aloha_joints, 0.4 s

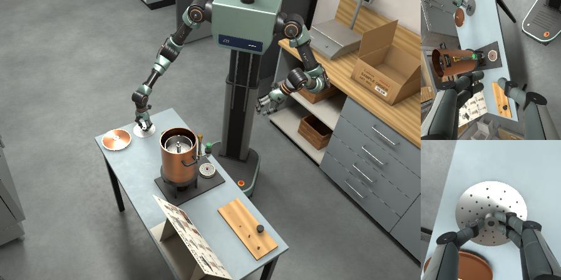R joints -4 31 60 36 -61 -96, 332 -500 799, 0 0 -100, 19 98 0, 16, tips 0 -18 145, 12 14 146, -12 15 146. L joints 5 37 132 69 -97 -22, 417 193 1208, 22 -53 -82, -43 70 -57, 23, tips 0 21 145, 12 -20 147, -12 -20 146. Torso joints 932. Base. Camera 1727 290 2363, -66 -18 -73, -29 96 3
[0.087, 0.645, 2.300, 1.200, -1.692, -0.389, 0.19, 0.000, 0.021, 0.145, 0.012, -0.020, 0.147, -0.012, -0.020, 0.146, -0.068, 0.549, 1.054, 0.637, -1.068, -1.679, 0.12, 0.000, -0.018, 0.145, 0.012, 0.014, 0.146, -0.012, 0.015, 0.146, 0.932, 0.000, 0.000, 0.000]

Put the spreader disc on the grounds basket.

[0.087, 0.647, 2.300, 1.201, -1.691, -0.389, 0.19, 0.000, 0.021, 0.145, 0.012, -0.020, 0.147, -0.012, -0.020, 0.146, -0.126, 0.616, 1.277, 0.681, -1.192, -1.592, 0.00, 0.000, -0.009, 0.142, 0.012, 0.007, 0.144, -0.012, 0.007, 0.144, 0.932, 0.000, 0.000, 0.000]
